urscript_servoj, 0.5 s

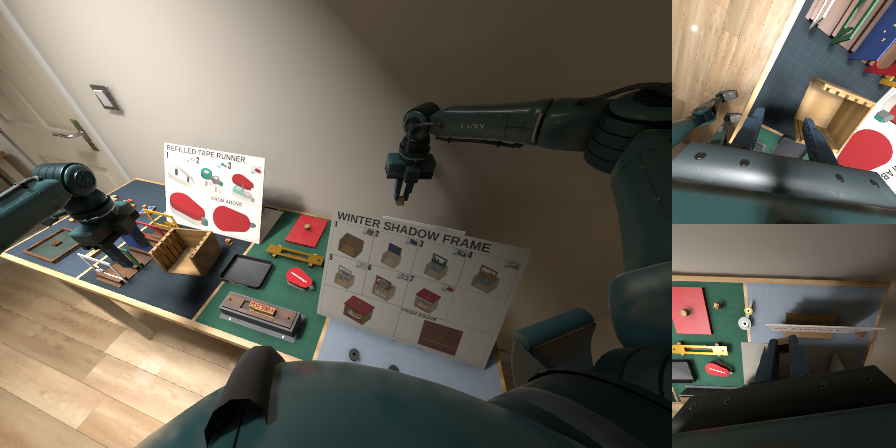R joints 108 49 -119 80 -80 74 -134, 549 -350 237, 9 -4 -100, -33 -94 0, 15. L joints 76 37 -73 52 76 -90 86, 597 351 176, -1 0 -100, 96 -29 -1, 54. Torso joints 496. Base. Head -17 43. Camera 109 -24 609, 70 -21 -68, -29 -96 0
servoj([1.8791, 0.8623, -2.0792, 1.3922, -1.3937, 1.2829, -2.3367]) # right
rq_move(220) # right
servoj([1.3187, 0.6463, -1.2685, 0.9078, 1.3224, -1.5686, 1.5088]) # left
rq_move(130) # left
set_torso([0.496])
set_base([0.000, 0.000, 0.0000])
set_head([-0.2951, 0.7510])

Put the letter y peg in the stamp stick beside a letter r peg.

servoj([1.8413, 0.5750, -2.0201, 1.3885, -1.3862, 1.2655, -2.2669]) # right
rq_move(236) # right
servoj([1.3203, 0.6475, -1.2678, 0.9092, 1.3233, -1.5704, 1.5090]) # left
set_torso([0.495])
set_base([0.000, 0.000, -0.0002])
